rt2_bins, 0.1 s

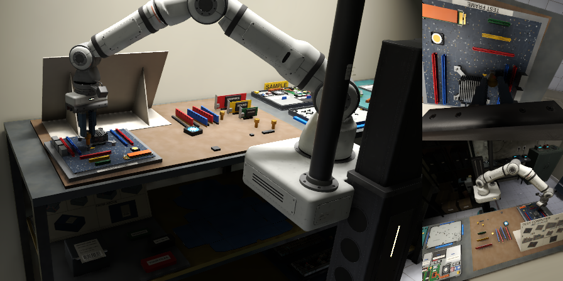R 479 540 942, -1 3 -100, -32 95 3, 18. Base. Camera -696 832 1430, 78 -48 -39, -50 -86 6

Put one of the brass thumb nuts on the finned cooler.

0 128 128 127 128 128 128 224 128 128 128
